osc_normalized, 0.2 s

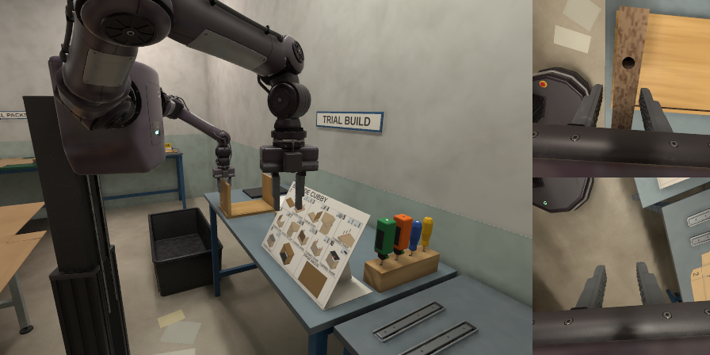R 444 -292 365, 0 0 -100, 100 -1 0, 36. L 315 617 134, 0 0 -100, 97 24 0, 44. Base. Camera 314 -816 556, 15 96 -24, 99 -16 0

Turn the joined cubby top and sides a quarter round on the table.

[0.000, 0.000, 0.000, 0.000, 0.000, 0.000, 0.35, 0.003, -0.001, -0.002, 0.000, 0.003, 0.004, 0.94, 0.000, 0.000, 0.000]
